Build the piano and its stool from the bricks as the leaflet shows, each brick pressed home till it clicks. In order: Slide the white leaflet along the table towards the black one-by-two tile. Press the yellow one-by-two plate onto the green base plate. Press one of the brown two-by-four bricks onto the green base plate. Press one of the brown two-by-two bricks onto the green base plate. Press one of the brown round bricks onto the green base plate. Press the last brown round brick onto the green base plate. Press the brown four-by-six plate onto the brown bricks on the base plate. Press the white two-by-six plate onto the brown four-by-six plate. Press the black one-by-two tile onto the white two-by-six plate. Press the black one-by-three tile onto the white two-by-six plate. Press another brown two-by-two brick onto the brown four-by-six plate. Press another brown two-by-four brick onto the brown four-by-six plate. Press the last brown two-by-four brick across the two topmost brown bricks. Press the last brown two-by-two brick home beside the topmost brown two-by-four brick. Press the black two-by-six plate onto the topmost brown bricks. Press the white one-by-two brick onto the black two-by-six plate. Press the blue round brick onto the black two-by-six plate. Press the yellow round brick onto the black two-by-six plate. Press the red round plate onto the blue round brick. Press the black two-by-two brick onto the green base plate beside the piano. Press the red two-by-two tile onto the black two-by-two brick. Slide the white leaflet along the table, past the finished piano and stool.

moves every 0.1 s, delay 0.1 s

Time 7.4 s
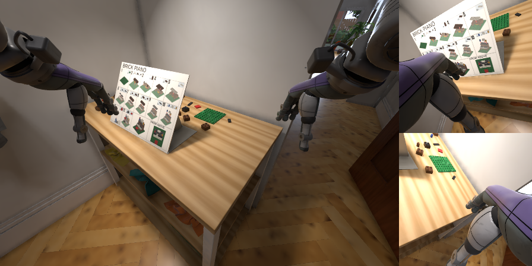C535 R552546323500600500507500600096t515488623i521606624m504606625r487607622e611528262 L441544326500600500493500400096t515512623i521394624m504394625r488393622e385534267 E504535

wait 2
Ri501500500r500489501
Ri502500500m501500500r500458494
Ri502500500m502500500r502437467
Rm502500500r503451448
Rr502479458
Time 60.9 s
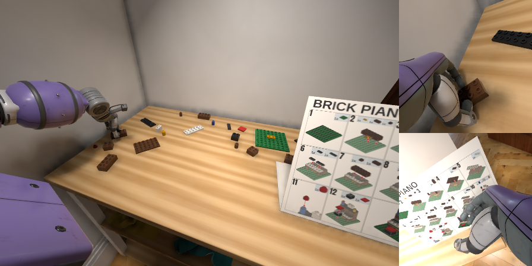C535 R618531262425556535564548559037t515521624i524573625m506572625r490540566e609535174 L408596388500600500541500409015t517475607i517433608m506457573r490460565e393527297 E535535

L500494501t501490497i502511496m500500497r500500497
L499482500499500501500m500500497
L499474499t500490496m500500497r500500497
L500473499
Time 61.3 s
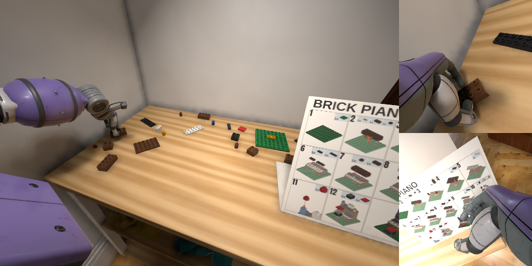C535 R618531262425556535564548559037t515521624i524573625m506572625r490540566e609535174 L408592388499600499541500409015t518475607i518434608m506457569r490460561e392526297 E535535

L500481500m500500497r500499497
L500491500
Lm500500497
Lr500499499
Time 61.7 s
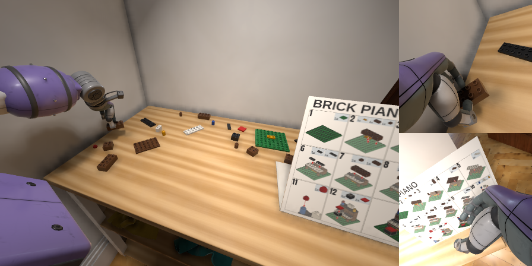C535 R618531262425556535564548559037t515521624i524573625m506572625r490540566e609535174 L408584388499600499541500409015t518475607i518434608m506457566r490459557e392523296 E535535

hold
Lm500499499r500499499 B500500497
B500502490
B500503479
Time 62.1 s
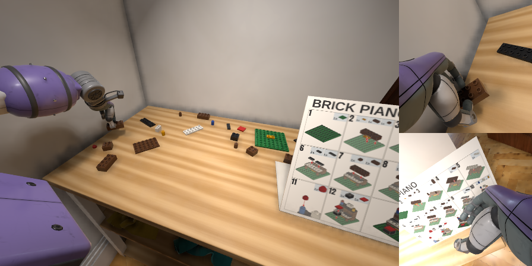C535 R618531262425556535564548559037t515521624i524573625m506572625r490540566e610535175 L408584388499600499541499409015t518475607i518434608m506456564r490458556e392523295 E535535

B500505468
B501506458
B501507450
B501508441
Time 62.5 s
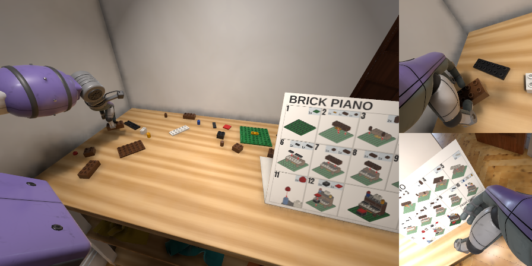C535 R618531262425556535564548559037t515521624i524573625m506572625r490540566e610535177 L408584388499600499541499409015t518475607i518434608m506456563r490458556e390523294 E535535

B501509433
B501510429
B501511426
B501511424
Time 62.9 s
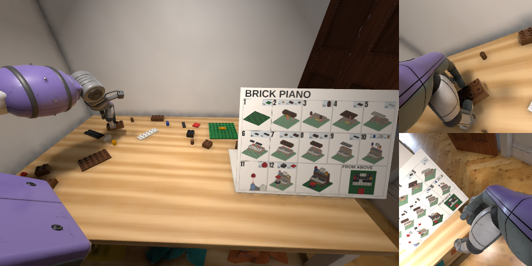C535 R618531262425556535564548559037t515521624i524573625m506572625r490540566e611535178 L408584388499600499541499409015t518475607i518434608m506456563r490458556e390523293 E535535

B501511423
B502511424
B502511427
B501510431
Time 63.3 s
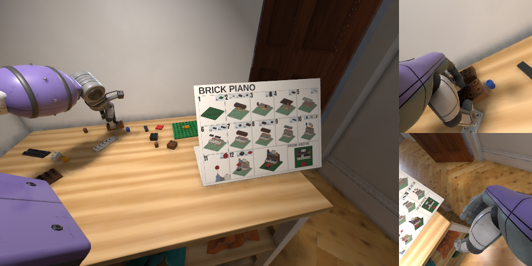C535 R618531262425556535564548559037t515521624i524573625m506572625r490540566e611535178 L408584388499600499541499409015t518475607i518434608m506456563r490458556e390523293 E535535

B501509435
B501508442
B501507451
B500505459
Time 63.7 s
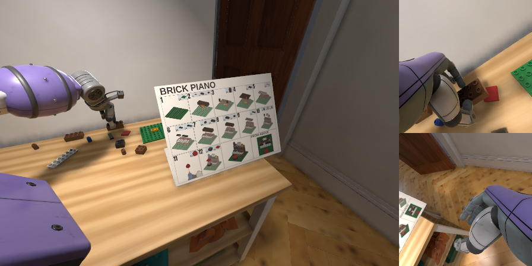C535 R618531262425556535564548559037t515521624i524573625m506572625r490540566e610535177 L408584388499600499541499409015t518475607i518434608m506456563r490458556e390523294 E535535

B500504470
B500503481
B500501491
hold
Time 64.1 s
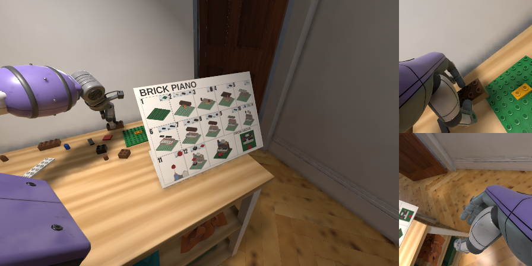C535 R618531262425556535564548559037t515521624i524573625m506572625r490540566e610535175 L408584388499600499541499409015t518475607i518434608m506456563r490458556e392523295 E535535

hold
hold
hold
hold
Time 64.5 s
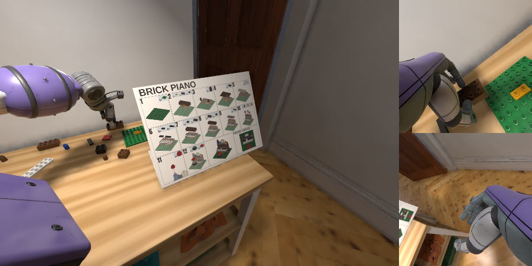C535 R618531262425556535564548559037t515521624i524573625m506572625r490540566e609535174 L408584388499600499541499409015t518475607i518434608m506456563r490458556e392523296 E535535

hold
L512501506500497500500
L524503512500494500500
L530507515501492500500
L529510515501492499500
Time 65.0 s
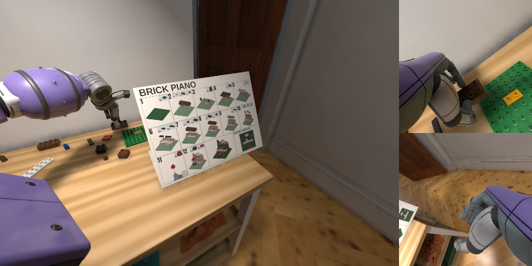C535 R618531262425556535564548559037t515521624i524573625m506572625r490540566e609535174 L413585390499600499545499411015t518475607i518434608m506456563r490458556e394530299 E535535

L519514510t499490496m500499499r500499500
L508517504
L501512500
L500505500
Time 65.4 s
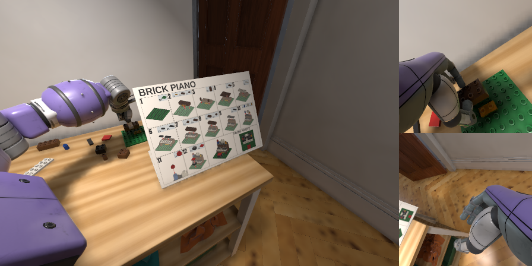C535 R618531262425556535564548559037t515521624i524573625m506572625r490540566e609535174 L422590395500600500551499414016t517475607i518433608m506455563r490457556e400541305 E535535

hold
hold
hold
L501500499500499500500
L502500499500499499500
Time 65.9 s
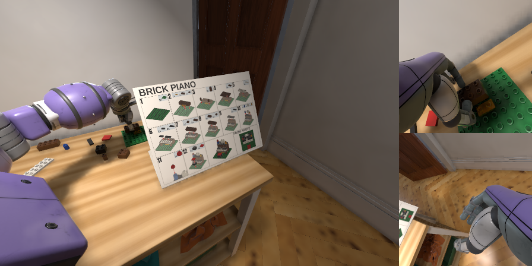C535 R618531262425556535564548559037t515521624i524573625m506572625r490540566e609535174 L422592395500600500551500414016t516475607i518433608m506455562r490457556e400542305 E535535

L502500499500499498500
L501501499
L500503499
L499504499
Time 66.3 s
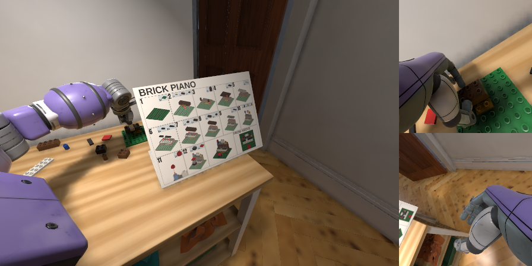C535 R618531262425556535564548559037t515521624i524573625m506572625r490540566e609535174 L423592394502600500552499415016t516475607i518433608m506455562r490457556e400542305 E535535

L499504499
L499505500
L499507500
L500508500
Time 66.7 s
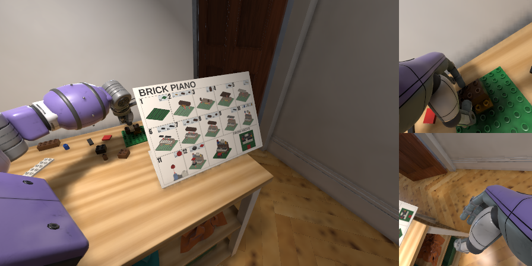C535 R618531262425556535564548559037t515521624i524573625m506572625r490540566e609535175 L422593394502600500552499415016t516475607i518433609m506455562r490457556e400542305 E535535

L500509499
L500510499
L500509500
L500511500
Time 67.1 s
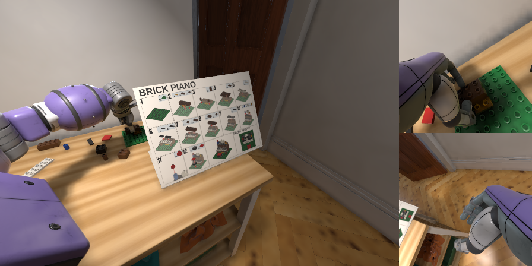C535 R618531262425556535564548559037t515521624i524573625m506572625r490540566e609535175 L422594394502600500552499415016t516475607i518433608m506455562r490457556e400542305 E535535

L500501501500500500500
L500500500499500500500
L500501500
hold
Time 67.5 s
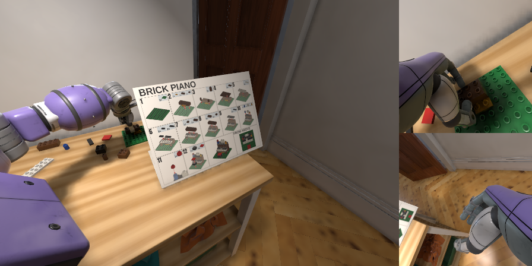C535 R618531262425556535564548559037t515521624i524573625m506572625r490540566e609535174 L422594394502600500552499415016t516475607i518433608m506455562r490457556e400542305 E535535

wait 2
L500500500t501493497i501508496
L500499500t500498499i500503499
Lt500501500i500499500
L500498500t500502500
L500496500t500503500i500498500
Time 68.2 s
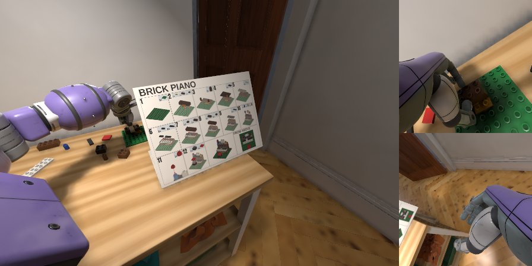C535 R618531262425556535564548559037t515521624i524573625m506572625r490540566e609535174 L422593394502600500552499415017t516475607i518433608m506455562r490457556e400542305 E535535

L500495500i500496500m500501503r500501503
L500494500t500501500i499497500m500502507r500501505
L500494500t500500499m500502507r500501505
L500496500m500501507r500501505
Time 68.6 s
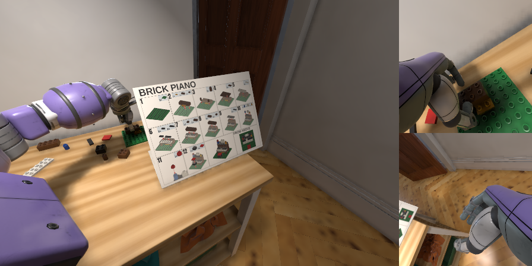C535 R618531262425556535564548559037t515521624i524573625m506572625r490540566e609535174 L422591394502600500552499415020t516478607i517429608m506456567r490458560e400541305 E535535

Lt501499500m500500505r500501504
Lr500502504
Lm500499502
Lt500497500i500503500
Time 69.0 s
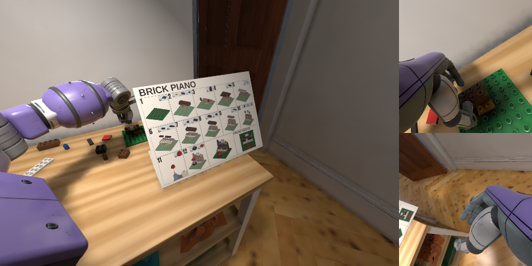C535 R618531262425556535564548559037t515521624i524573625m506572625r490540566e609535174 L422591394502600500552499415019t517477607i517429608m506457573r490460565e400541305 E535535

L500499500t501495500i501506500
hold
Li501506500
Lt500498500i501506500
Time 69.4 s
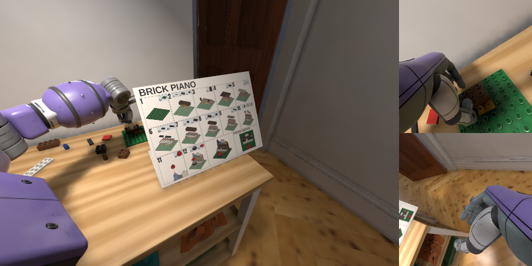C535 R618531262425556535564548559037t515521624i524573625m506572625r490540566e609535174 L422590394502600500552499415012t518473607i518435608m506456574r490460566e400541305 E535535

Li501506500
Lt500497500i501506500
Lt500496500i500506500
Lt500496499i500506499
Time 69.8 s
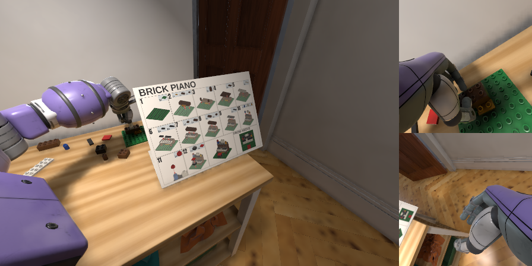C535 R618531262425556535564548559037t515521624i524573625m506572625r490540566e609535174 L422590394502600500552499415006t518470607i519442608m506456574r490460566e400541305 E535535

Lt500496499i500506499
L501500499t500496500
L501501499t500496500
L500504500t500496500i500501500
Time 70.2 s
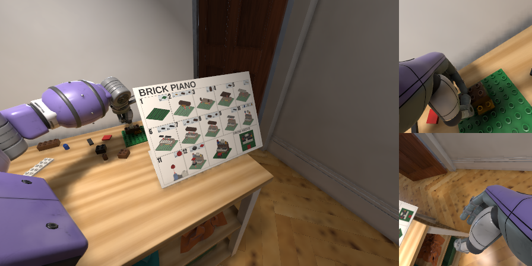C535 R618531262425556535564548559037t515521624i524573625m506572625r490540566e609535174 L423590394502600500552499415000t518465607i519448608m506456574r490460566e400541305 E535535

L500505500t500496500
L500506500t500496500
L500506500t500495500
L500507500t500499499i500502499
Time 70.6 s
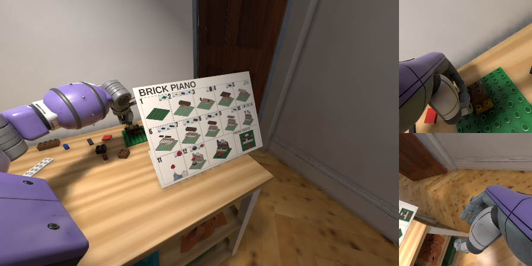C535 R618531262425556535564548559037t515521624i524573625m506572625r490540566e609535174 L422592394502600500552499415000t518461607i519449608m506456574r490460566e400541305 E535535

L500509500t501496497i501505497m500500498r500499498
L500511500t501492495i502509495m500500497r500500497
L500513500m500500497r500500497
L501515499m500500497r500500497
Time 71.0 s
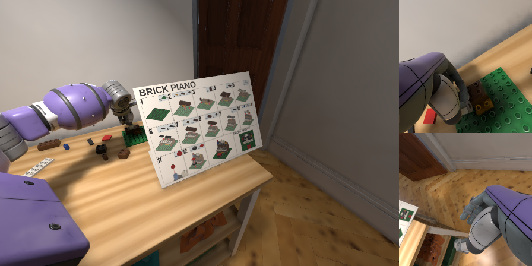C535 R618531262425556535564548560037t515521624i524573625m506572625r490540566e609535175 L422592395502600501552500415000t518460605i520450606m506456572r490460563e400542305 E535535

L501517499m500500497r500500497
L501518499m500500497r500500497
L501520499m500500497r500500497
L501522499498500501500m500500497r500499497
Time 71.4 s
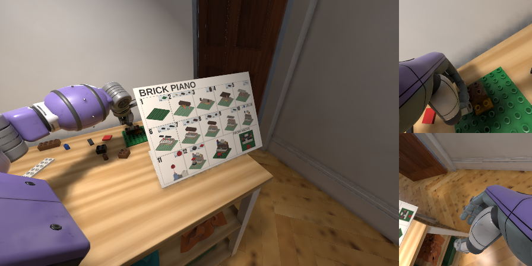C535 R618531262425556535564548560037t515521624i524573625m506572625r490540566e609535175 L422593395502600502553500415000t518460604i520450605m506456568r490460560e400542306 E535535

L501522499m500500497
Lm500500497r500499498
Lm500500497r500499499
Lm500499498
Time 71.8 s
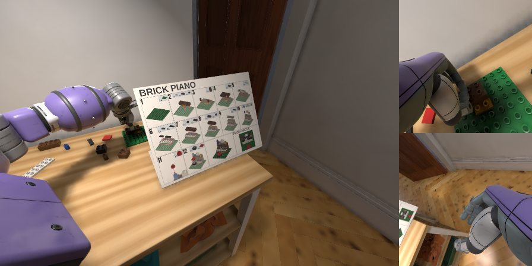C535 R618531262425556535564548560037t515521624i524573625m506572625r490540566e609535175 L422593395502600503553501415000t518461604i520450605m507456565r490459557e399542306 E535535

L501520499i501507498r500499499
L500509500499500500500t500497500i500501500m500500502r500500502
L500498499500500500500t499508502i498488502m500501504r500501505
L500490496500503501500t499513501i497480502m500503509r500503507
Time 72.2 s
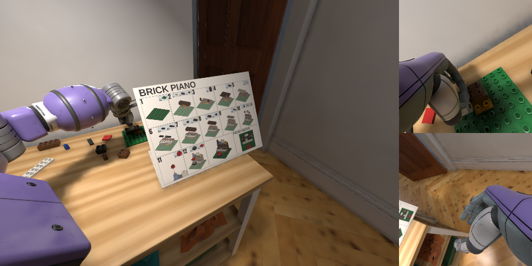C535 R618531262425556535564548559037t515521624i524573625m506572625r490540566e609535175 L422593394502600503553501415000t518461604i520450605m507455564r490458557e399541305 E535535

L500484491499507501500t499515503i497481502m500501505r500502507
L501485483499516501500t500511503m500500506r500500505
L502491476499524500500t500505500m500499504
L502495474499528500500t500502499
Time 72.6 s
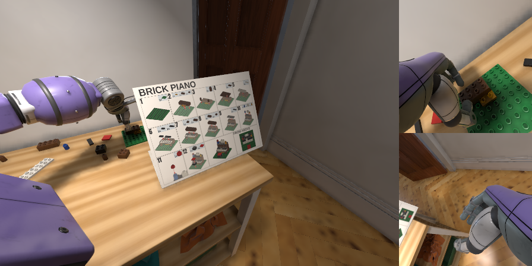C535 R618531262425556535564548559037t515521624i524573625m506572625r490540566e609535174 L422588389501600502537502407018t517477608i517429608m507457572r490460565e395532300 E535535

L502497476499528500500e492461479
L502498478499528500500e494473481
L502499479500529500500
L502499479500528500500
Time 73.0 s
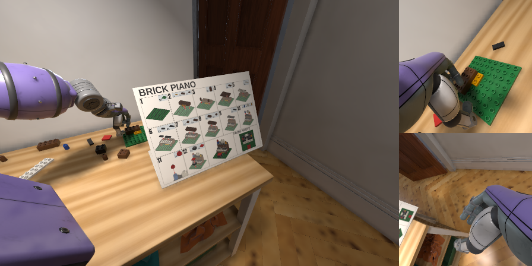C535 R618531262425556535564548559037t515521624i524573625m506572625r490540566e609535174 L423586378501600501495501400020t517477606i517429608m507457574r490460566e391514291 E535535

L502498479499528500500
L502499479499528500500
L502499477500529500500
L502499474500529501500
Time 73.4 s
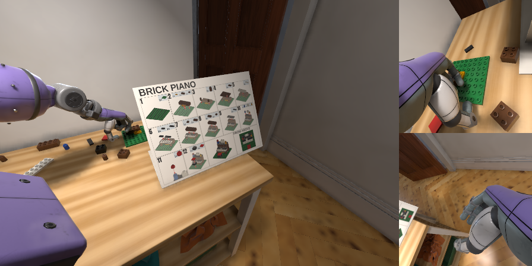C535 R618531262425556535564548559037t515521624i524573625m506572625r490540566e609535174 L424586369500600500454501411020t517477606i517429608m507457574r490460566e388510284 E535535

L503501473500527501500
L503507479499520500500
L502511487499511500500
L501509493
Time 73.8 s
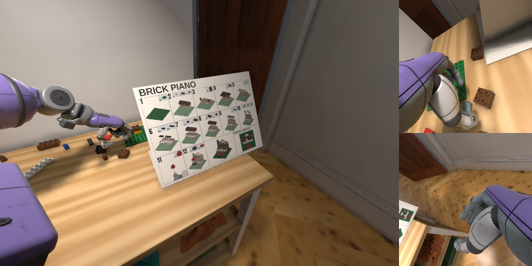C535 R618531262425556535564548559037t515521624i524573625m506572625r490540566e609535174 L425587359500600501428500431020t517477606i517429608m507457574r490460566e384514278 E535535

hold
hold
L500500500
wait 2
L505507497500501500500
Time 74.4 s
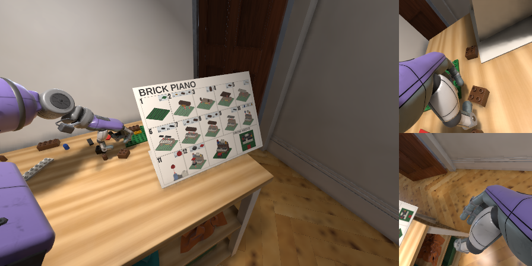C535 R618531262425556535564548559037t515521624i524573625m506572625r490540566e609535174 L425589358500600501426500432020t517477606i517429608m507457574r490460566e384515278 E535535

L508513494
L507514495499501500500
L504512497
hold
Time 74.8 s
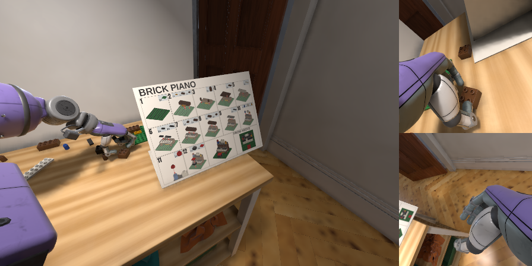C535 R618531262425556535564548559037t515521624i524573625m506572625r490540566e609535174 L428594356500600500425500434020t517477606i517429608m507457574r490460566e384515279 E535535

L500502500
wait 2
Lt500497500i500503500
Lt501495500i501505500
Li501505500
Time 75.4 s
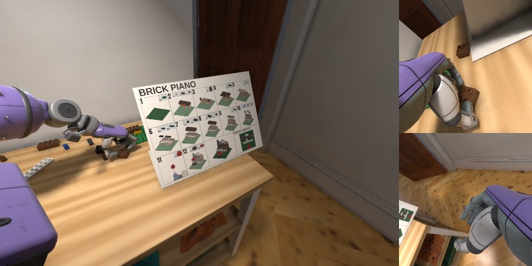C535 R618531262425556535564548559037t515521624i524573625m506572625r490540566e609535174 L428595356500600500425500433019t517477606i517429608m507457574r490460566e384516279 E535535

Li500505500
Lt500500499i500502499
Lt500498498i501504498m500500497r500500497
Lt500496498i501504498
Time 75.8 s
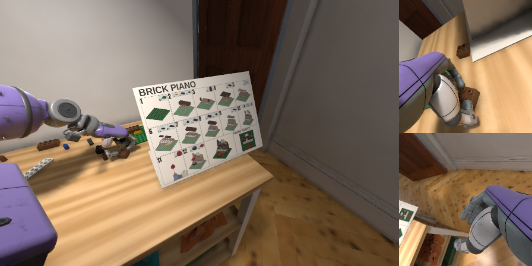C535 R618531262425556535564548559037t515521624i524573625m506572625r490540566e609535174 L428595356500600500425500433016t517475607i517433608m507457574r490460566e384516279 E535535

L500498500m500500497r500500497
L500494500t500494498i501506498m500500497r500500497
L500486501500499500500m500500497r500500497
L501478506499496500500m500500497r500500497
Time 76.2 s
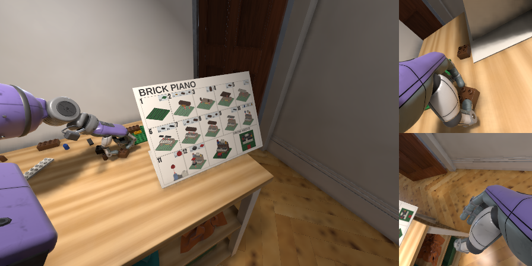C535 R618531262425556535564548559037t515521624i524573625m506572625r490540566e609535174 L428593356500600500425500433015t517475607i518432608m507456570r490459562e384516279 E535535

L504476523499490500500
L506480542500484500500m500500497r500499497
L507489552500480500500
L507495554501478500500m500500497r500499498
